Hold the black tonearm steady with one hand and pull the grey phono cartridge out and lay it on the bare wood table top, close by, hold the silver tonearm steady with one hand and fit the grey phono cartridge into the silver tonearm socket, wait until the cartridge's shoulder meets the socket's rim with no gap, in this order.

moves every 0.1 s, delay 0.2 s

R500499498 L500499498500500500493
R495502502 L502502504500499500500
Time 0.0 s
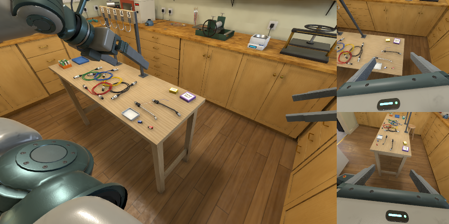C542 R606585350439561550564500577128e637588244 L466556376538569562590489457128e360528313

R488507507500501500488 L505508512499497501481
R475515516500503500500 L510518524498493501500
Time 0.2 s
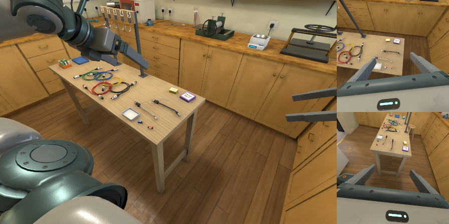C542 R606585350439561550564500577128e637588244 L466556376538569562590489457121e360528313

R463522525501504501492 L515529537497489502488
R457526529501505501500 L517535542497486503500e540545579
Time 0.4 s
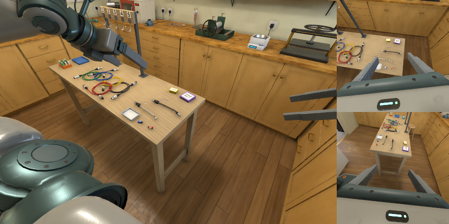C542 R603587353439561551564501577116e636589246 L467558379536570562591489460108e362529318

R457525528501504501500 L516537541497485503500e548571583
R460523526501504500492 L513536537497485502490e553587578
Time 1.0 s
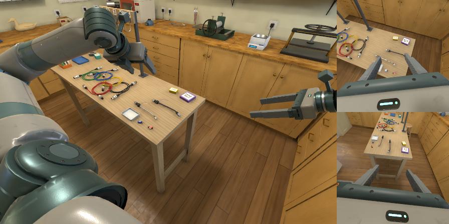C542 R584600366443560555570500572092e626598253 L474577398518575563598490483077e384559351

R446533536501506501500 L516553538494476503500e553530531
R445532536501506501492 L514552535494475503494e548522526
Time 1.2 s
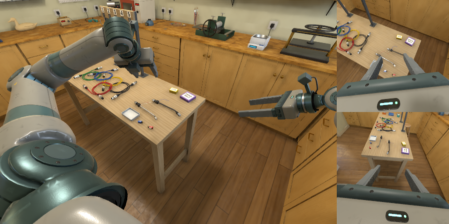C542 R575604372444560557572501570084e621601257 L477585405509578562600491496070e394567357

R445532535501506500500 L513552532493475502500e546516523
R445533535501506500492 L512552531493475501494e545516520
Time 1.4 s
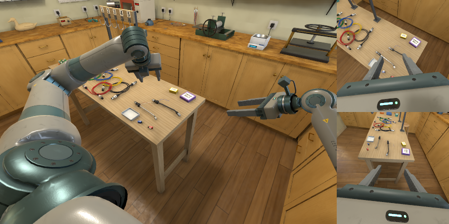C542 R565611379446559559574501567076e615604261 L480596412498581558599493513064e401571362

R446532536501506500500 L512551529493475500500e540513517
R446533536501506500492 L511551527493475500495e539512515
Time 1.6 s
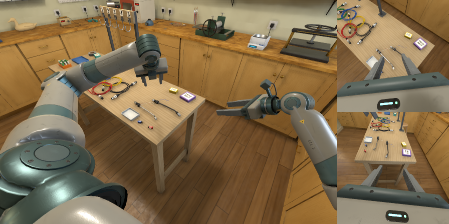C542 R558615384447559561576501565068e609606265 L481602416492583555597494523058e408574365

R445533536502506501500 L511550526494475499500
R446532536502506501492 L511549525494475499495
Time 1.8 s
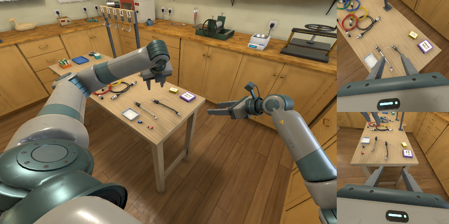C542 R550621390449559562578501563060e602608269 L483611420484585549593496537053e414576367

R446533535501506500500 L511550524494476498500
R446532536501506500493 L511550524493476497496
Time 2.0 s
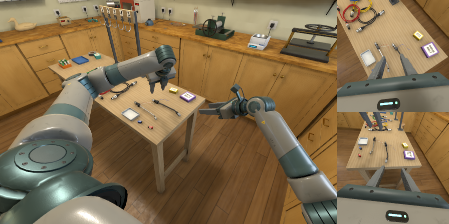C542 R541626396450558564580501561052e595610272 L485619425478587544587497549048e421579369

R447532535501506500500 L511549523494476497500
R448531534501506500497 L511547522494477496500
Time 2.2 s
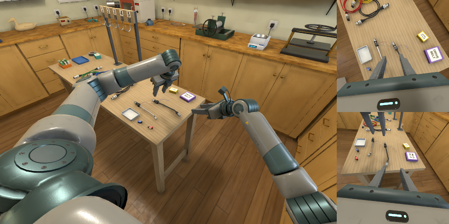C542 R533631401452558566581501558045e586611276 L486627428474589537580498560044e427582370

R456527528501505500500 L510540519496480497500
R465521522501504500500 L508531515497484497500
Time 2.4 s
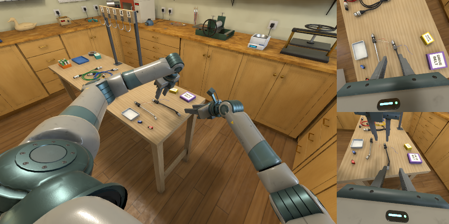C542 R524637407454558568583501556042e578610280 L488635432471591530571500570044e434585371

R478513514 L505520510499489498500
R488506507 L503509505500494498497
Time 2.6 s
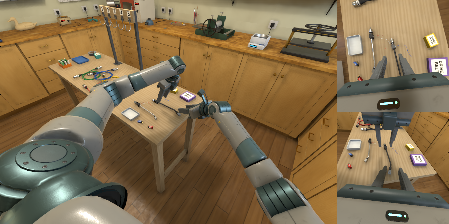C542 R518641411456557569584501554042e571609283 L490641435470592524564501577044e440588371

L501502502500498499497
L500499500
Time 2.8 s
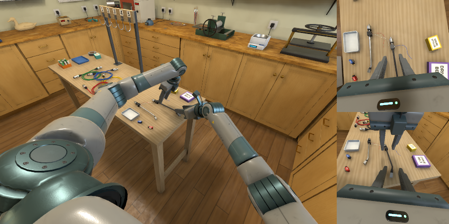C542 R515642413456557569585500553042e567609284 L490644436470593522560501580041e442589371

R500499498
R500499498
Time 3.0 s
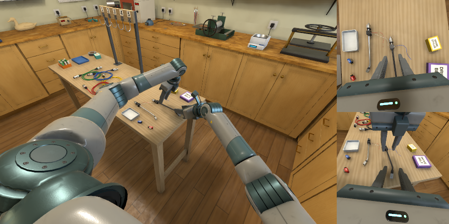C542 R515643414456557570585500553042e567608284 L490644436470593522560500580041e442589371

hold
hold
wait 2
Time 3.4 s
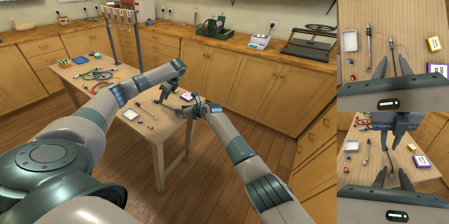C542 R515643414457557570585500553042e567609284 L490644437470593522560500580041e442589371

R500498498 L500498498
R500497497 L501497497
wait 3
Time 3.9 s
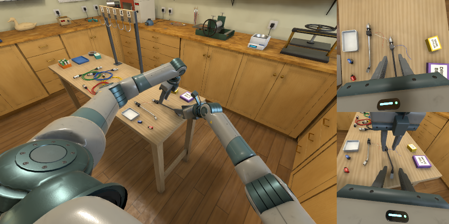C542 R515642413457557570585500553042e567609284 L491644436470593522560500580041e442589371

R500498498
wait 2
R500506498500501500491 L499506499501499500488
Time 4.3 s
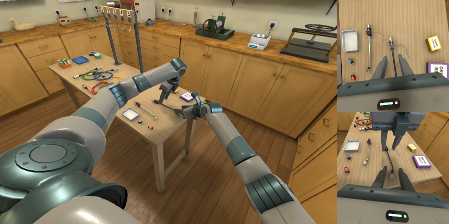C542 R515642413457557570585500553042e567609284 L491644436470593522560500580041e442588371

R500515499500501500486e498498502 L499515500501499500480
R500522499e499496503 L499522500
R501523500e501493504 L499523500
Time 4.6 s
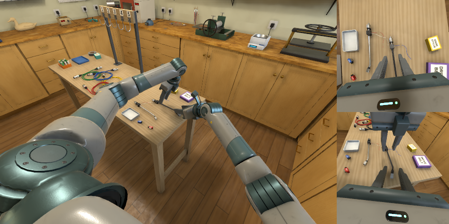C542 R515643413457557570585500553028e567609284 L490645436470593522559500580021e442589371

R501519499 L500520500
R501515498 L500515498
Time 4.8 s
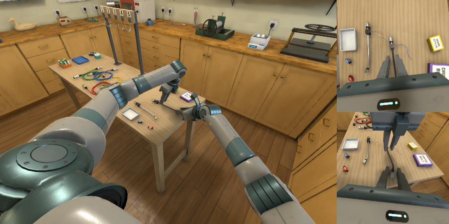C542 R515648414457557570585500552028e567608284 L490649437470593522559500581021e443591370

L500509498
R500504498
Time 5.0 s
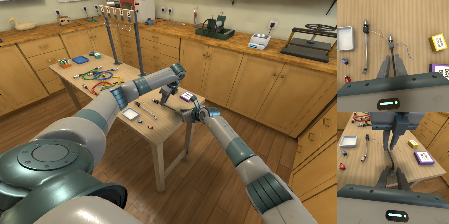C542 R515651414457557570585500552028e568608284 L490652437470593522559500581021e443592370

R500501498500500499500
L500499499
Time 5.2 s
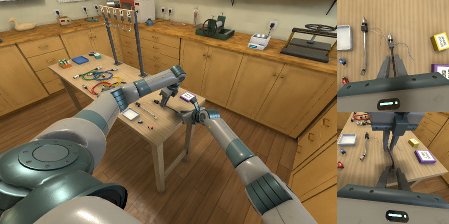C542 R515652414457557570585500552028e567608284 L490654437470593522559500581021e443593370

hold
R500498498
